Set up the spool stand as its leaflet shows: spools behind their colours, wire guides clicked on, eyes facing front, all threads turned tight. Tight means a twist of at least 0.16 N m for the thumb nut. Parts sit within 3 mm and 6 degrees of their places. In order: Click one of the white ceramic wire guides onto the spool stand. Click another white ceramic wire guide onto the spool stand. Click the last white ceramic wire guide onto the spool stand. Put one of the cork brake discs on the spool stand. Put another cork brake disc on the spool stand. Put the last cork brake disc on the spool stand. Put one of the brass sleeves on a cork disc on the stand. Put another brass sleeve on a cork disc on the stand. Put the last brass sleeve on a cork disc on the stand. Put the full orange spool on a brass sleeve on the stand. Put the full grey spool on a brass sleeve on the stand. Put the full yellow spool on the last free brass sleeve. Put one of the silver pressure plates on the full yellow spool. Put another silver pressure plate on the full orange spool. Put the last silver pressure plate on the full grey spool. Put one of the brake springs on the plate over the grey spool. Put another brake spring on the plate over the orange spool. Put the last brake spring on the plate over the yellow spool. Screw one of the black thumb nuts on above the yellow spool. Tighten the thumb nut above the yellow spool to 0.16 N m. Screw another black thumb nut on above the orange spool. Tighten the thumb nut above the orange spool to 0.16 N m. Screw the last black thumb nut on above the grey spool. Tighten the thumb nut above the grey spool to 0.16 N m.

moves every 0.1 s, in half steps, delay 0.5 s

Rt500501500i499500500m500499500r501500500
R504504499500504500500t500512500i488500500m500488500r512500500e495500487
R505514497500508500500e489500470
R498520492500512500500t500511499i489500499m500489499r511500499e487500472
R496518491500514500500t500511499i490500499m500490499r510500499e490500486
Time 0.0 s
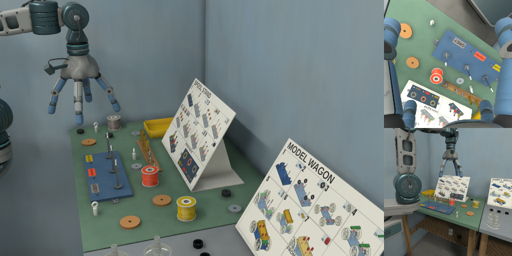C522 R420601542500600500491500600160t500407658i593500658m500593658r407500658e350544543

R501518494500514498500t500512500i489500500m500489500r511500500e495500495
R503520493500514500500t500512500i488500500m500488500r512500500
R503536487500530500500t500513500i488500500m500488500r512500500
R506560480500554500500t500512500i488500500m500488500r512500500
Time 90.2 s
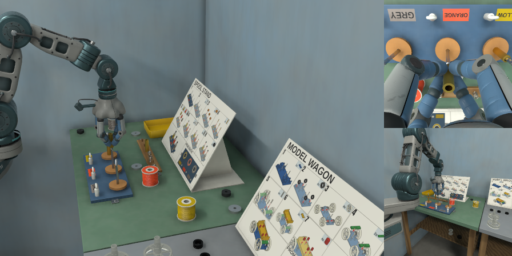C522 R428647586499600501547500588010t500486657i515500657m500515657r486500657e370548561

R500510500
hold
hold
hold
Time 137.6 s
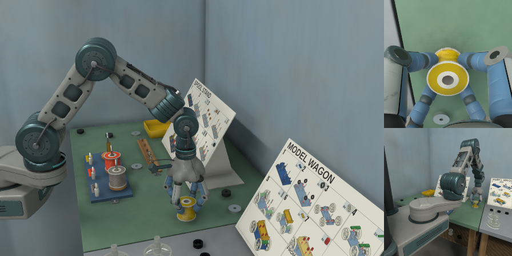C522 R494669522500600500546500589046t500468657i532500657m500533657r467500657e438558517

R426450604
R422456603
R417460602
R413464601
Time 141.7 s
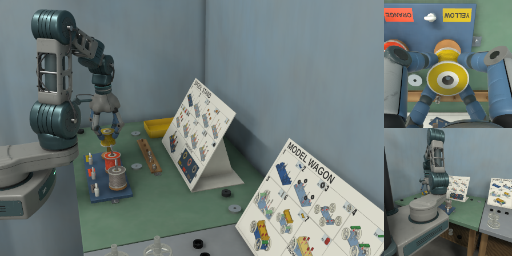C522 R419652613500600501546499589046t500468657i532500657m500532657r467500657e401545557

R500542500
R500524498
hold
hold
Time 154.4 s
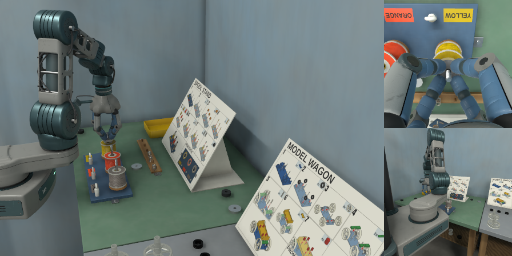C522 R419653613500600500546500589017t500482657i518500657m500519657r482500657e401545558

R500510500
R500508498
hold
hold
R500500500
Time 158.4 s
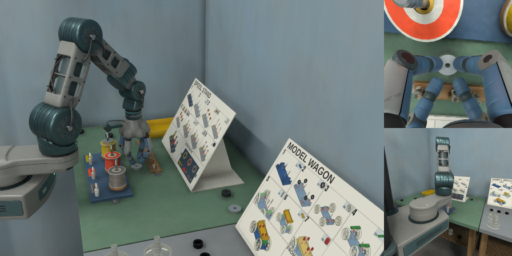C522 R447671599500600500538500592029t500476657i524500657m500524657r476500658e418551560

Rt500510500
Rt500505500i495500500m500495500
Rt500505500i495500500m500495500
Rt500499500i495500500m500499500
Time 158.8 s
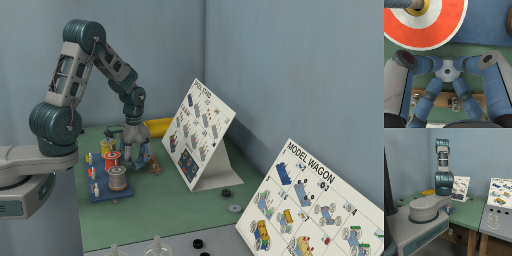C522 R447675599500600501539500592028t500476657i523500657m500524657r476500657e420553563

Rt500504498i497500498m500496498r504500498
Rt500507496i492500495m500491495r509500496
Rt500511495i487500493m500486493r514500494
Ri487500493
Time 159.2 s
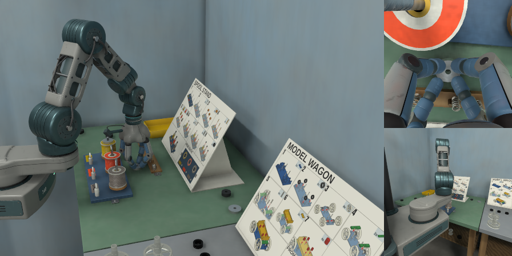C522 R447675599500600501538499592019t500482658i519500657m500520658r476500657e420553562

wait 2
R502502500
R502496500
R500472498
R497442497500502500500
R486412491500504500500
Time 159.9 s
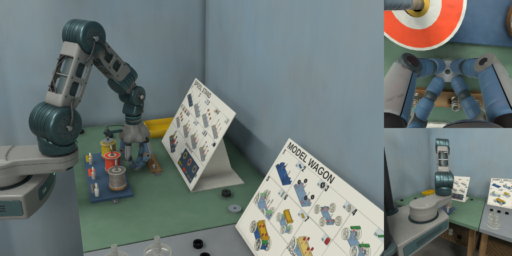C522 R447675599500600501538499592019t500482658i518500657m500520658r479500656e420553562

R475394483498506500500
R461388474498508500500
R451394466500508500500
R439418459498506500500
R434448456499506502500
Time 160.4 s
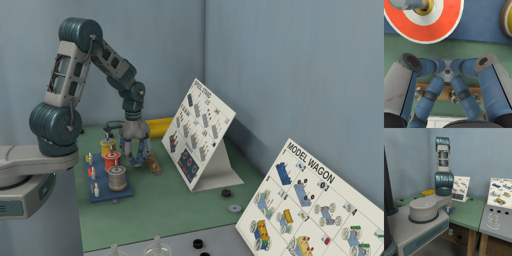C522 R447669599500600501539499592019t500482658i518500657m500520658r479500656e417551559

R447488465
R466516477
R485520489
hold
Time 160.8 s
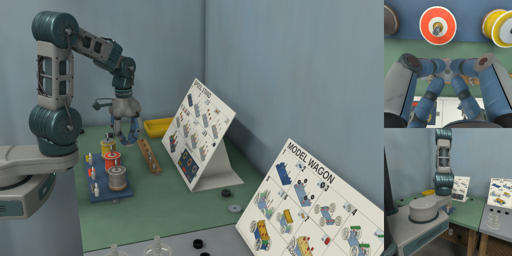C522 R439646594501600501544499590019t500482658i518500657m500520658r479500656e403544542

hold
R500500500
hold
R498504500
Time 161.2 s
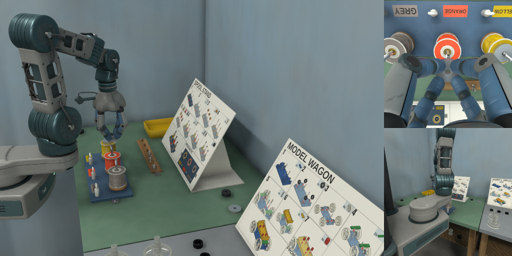C522 R428641586501600501546499589019t500482658i518500657m500520658r479500656e396544530

R496508501
R496510501
R498512500
R500512498
R500510498e511498502
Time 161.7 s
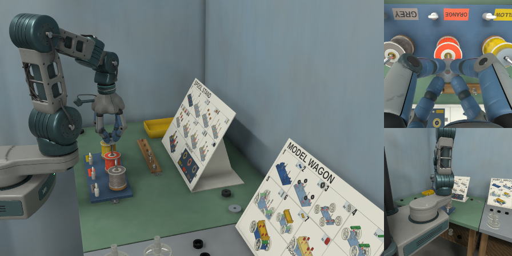C522 R428643586500600500546500589019t500482658i518500657m500520658r479500656e396544530

R500510500e511498502
R500512500m500492496e509500504
R500512500t500504498i494500497
R500510500t500497503i504500504m500503504r496500505
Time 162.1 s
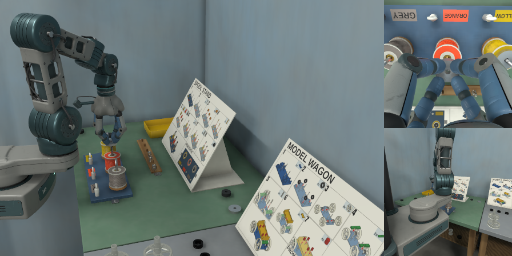C522 R427645586500600500546500589019t500482658i518500657m500520658r479500656e397544531

hold
Rr498500503
Rt500501500i499500500m500499500
Rt500490500i509500500m500509500r493500500
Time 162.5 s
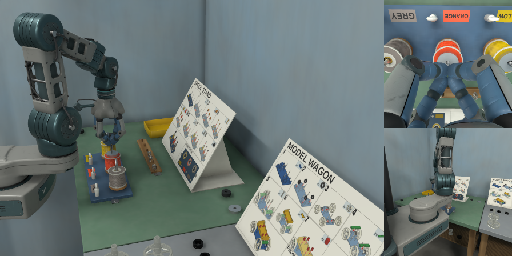C522 R427647586500600500546500589003t500489655i511500653m500511654r487500653e398544532

Rr492500500
hold
Rm500504500
hold
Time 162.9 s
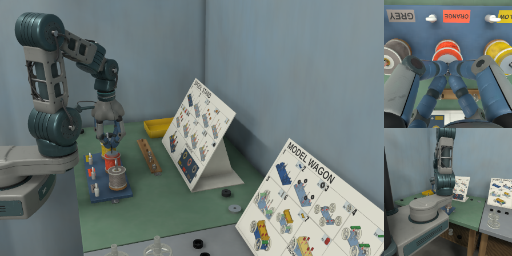C522 R427648586500600500546500589009t500486658i514500657m500514658r484500657e399544532

hold
hold
Re507500496
R501488498
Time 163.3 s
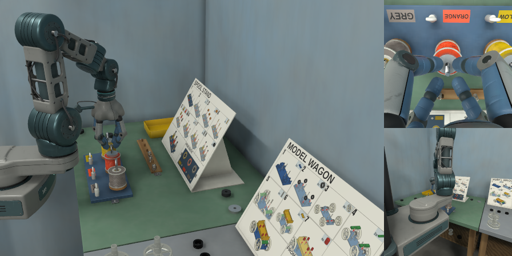C522 R427648586500600500546500589027t500476658i523500657m500523658r477500657e399544532

R505464495
R527454483
R561466463
R593484443
R610498433
R617506431
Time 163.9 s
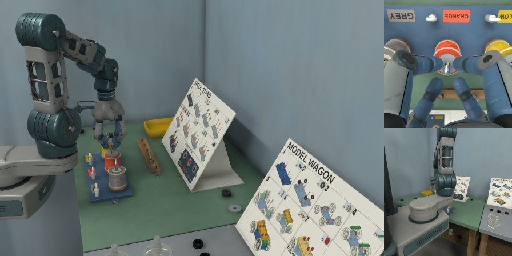C522 R427648586500600500546500589028t500476658i523500657m500524658r476500657e399544531

R619510431
R622512432
R622512434
R623512436
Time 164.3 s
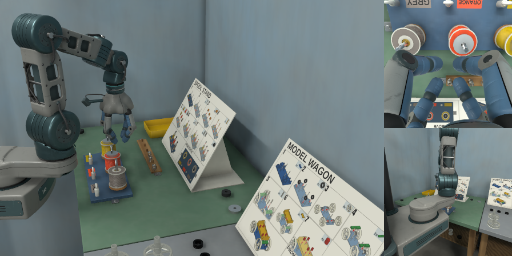C522 R439640579500600501546500589028t500476658i523500657m500524658r476500657e399544527

R625512436
R625514438
R623516438
R621520438
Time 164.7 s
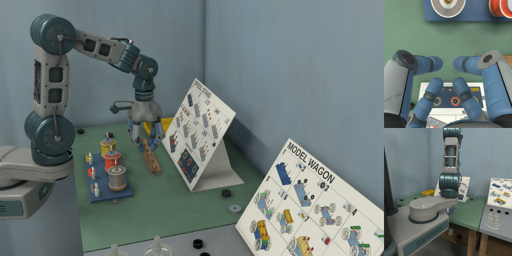C522 R464642564499600501546500589028t500476658i523500657m500524658r476500657e410545528

R621524438
R622532440
R620540441
R599548450
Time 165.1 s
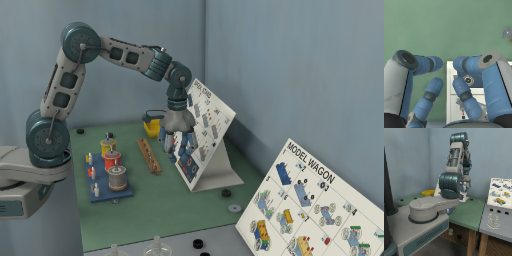C522 R490644551499600500546500589028t500476658i523500657m500524658r476500657e428552529

R568554467
R538544485
R516522496
hold
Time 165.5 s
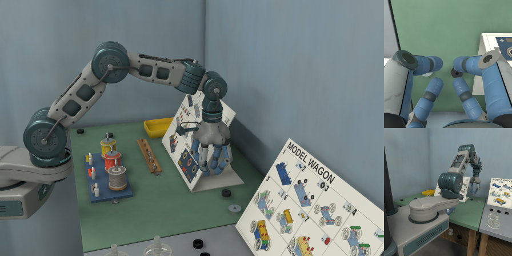C522 R515649537499600501546500589028t500476658i523500657m500524658r476500657e447566527

hold
hold
hold
R500520500
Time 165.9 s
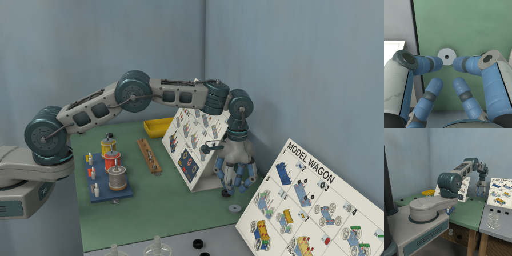C522 R531659529499600501546500589028t500476658i523500657m500524658r476500657e460583525

R500538500
R500554500
R498556500
R498552500
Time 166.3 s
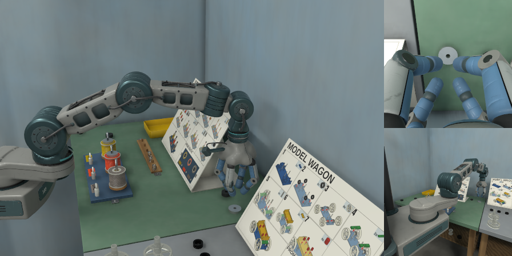C522 R531660529500600500546500589028t500476658i523500657m500524658r476500657e460584525

R500536500
R500520500
hold
hold
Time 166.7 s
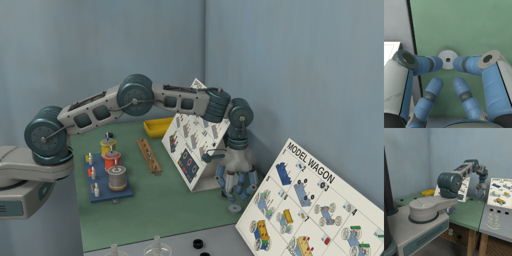C522 R531667529500600500546500589028t500476658i523500657m500524658r476500657e461586525

Rt500505500i496500500r506500500
Rr510500500
Rt500500499i496500500r499500500
Rt500498500i495500500
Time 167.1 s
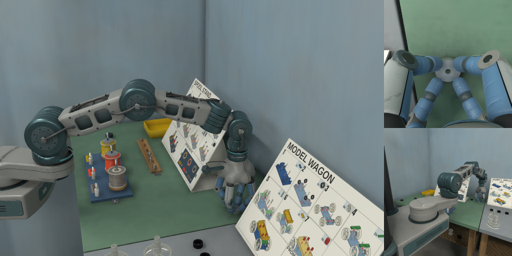C522 R531675529500600500546500589028t500476658i523500657m500524658r476500657e462589525

Rr495500500
Ri496500500
Rt500503499i498500499m500495499r504500499
Rt500506497i493500496m500490496r510500496
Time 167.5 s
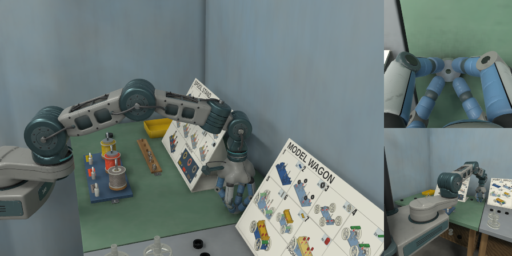C522 R531675529500600500546500589025t500480658i520500657m500524658r482500658e462589525

Rt500509496i488500494m500486494r515500494
Ri488500494r514500494
hold
hold
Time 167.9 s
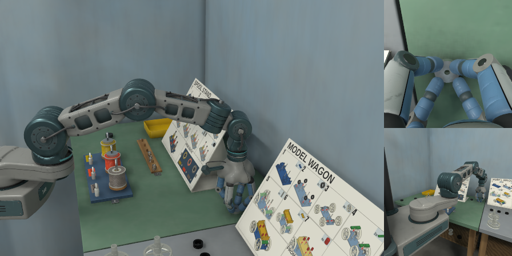C522 R531675529500600500546500589027t500478658i516500657m500524658r477500657e462589525

hold
hold
hold
R500502500
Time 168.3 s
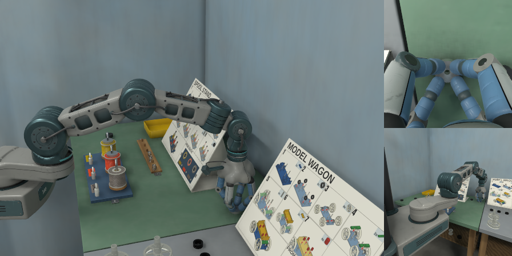C522 R531675529500600500546500589019t500481656i517500657m500519656r479500657e462589525

R498496500
R493476504
R479452507t500503499i490500495m500492496r511500495
R444440517t500501500i488500494m500492496r513500494
R416442526
R435464520
R473486508
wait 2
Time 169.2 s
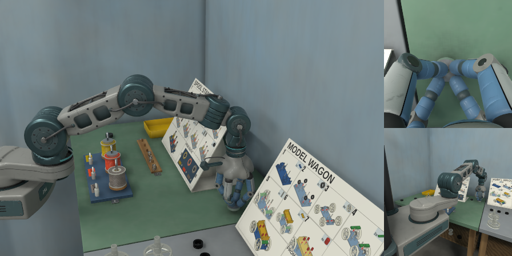C522 R529670530500600500546500589011t500487654i516500657m500517655r480500657e460584525

hold
hold
hold
hold
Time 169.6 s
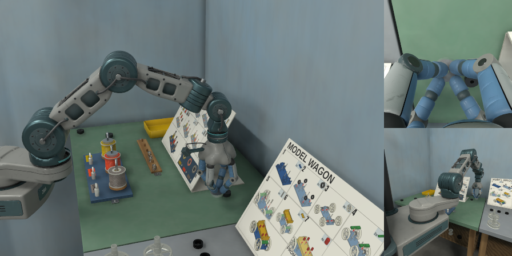C522 R517662533501600500546499589011t500487654i516500657m500517655r480500657e450569526

hold
hold
hold
hold
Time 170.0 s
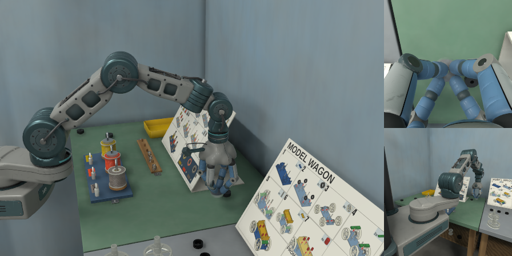C522 R517662533500600500546500589011t500487654i516500657m500517655r480500657e451570526

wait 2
R500514500
R500528500
R500538500
R498538500
R498532500
R500524500
R500514498
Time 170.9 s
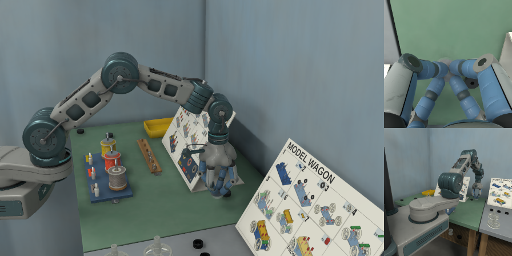C522 R517664533500600500546500589011t500487654i516500657m500517655r480500657e451570526

hold
hold
hold
hold
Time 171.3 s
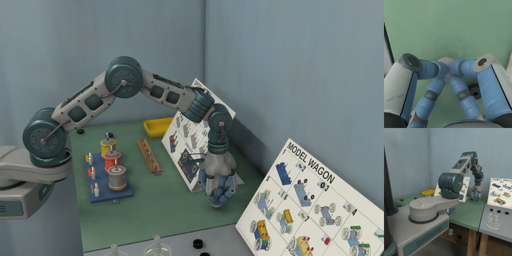C522 R517671534500600500546500589011t500487654i516500657m500517655r480500657e453573526

hold
R500504500
R500510502
R500512500
R500508500
hold
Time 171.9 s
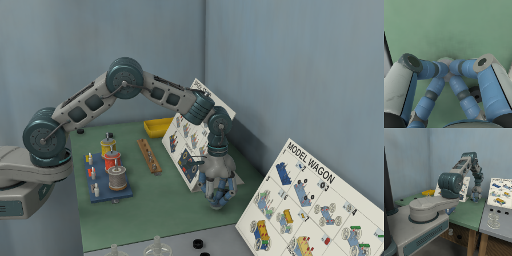C522 R517673533500600500546500589011t500487654i516500657m500517655r480500657e454574526

R500502500
R500500500
hold
hold
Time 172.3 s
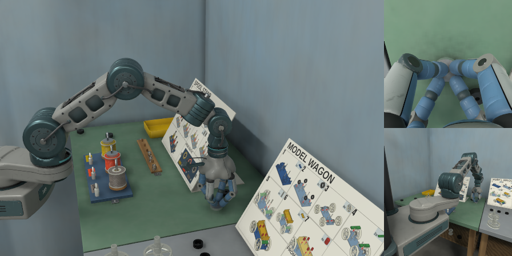C522 R517674534500600500546500589011t500487654i516500657m500517655r480500657e454574526

hold
hold
hold
hold
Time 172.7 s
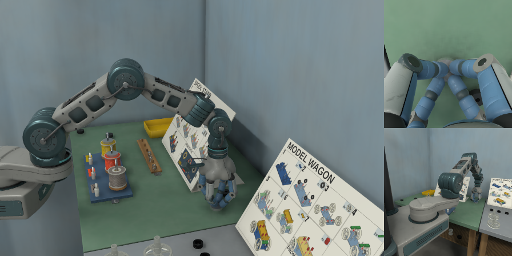C522 R517675534500600500546500589005t500487654i516500657m500511653r480500657e454575526

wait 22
Rt500497501i493500496m500504502r509500496
Rt500493503i501500499m500510505r502500499
Rt500490503i507500500m500514505r497500500
Ri507500501m500511504r496500501
Rt500495501i506500501
hold
Ri501500500
hold
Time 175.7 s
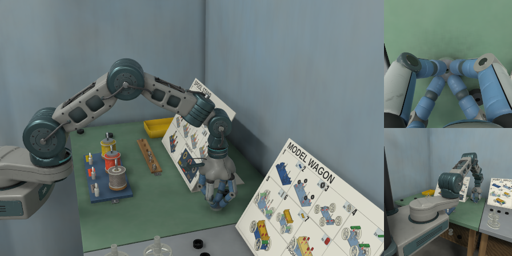C522 R517674534500600500546500589014t500482656i517500657m500515655r480500657e454574526

hold
R500494500
R500478500
R500458500
R501442498
R501438496
R501454496
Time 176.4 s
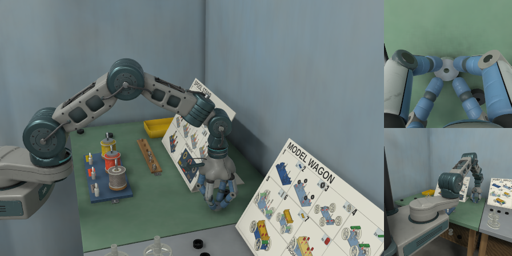C522 R517674534500600500546500589028t500476657i524500657m500523657r477500658e454574526

R500476498
R500492498
hold
hold
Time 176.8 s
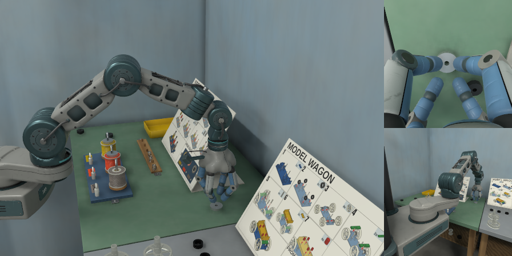C522 R517667533500600500546500589028t500476657i524500657m500523657r477500658e452571526

hold
R500518502
R500538502
R499554502
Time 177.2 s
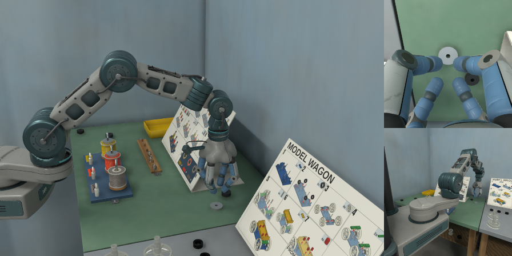C522 R517660533500600500546500589028t500476657i524500657m500523657r477500658e450569525

R500558502
R498550500
R500538500
R500520500
